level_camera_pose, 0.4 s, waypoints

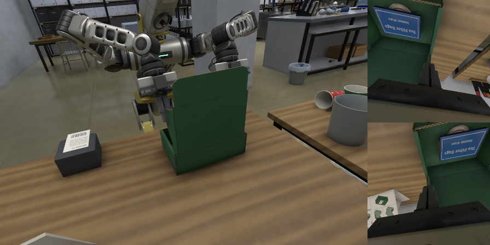R -70 275 496, 20 88 -44, 91 0 41, 2. L 145 275 578, 14 88 -45, 96 0 29, 2. Base. Camera 448, -4 51 86, 100 8 0
R482569374520588456591500541002 L536569394514588455596500529002 B500500500

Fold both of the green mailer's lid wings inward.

R484573377518577438597498526000 L534573396526576441591502542000
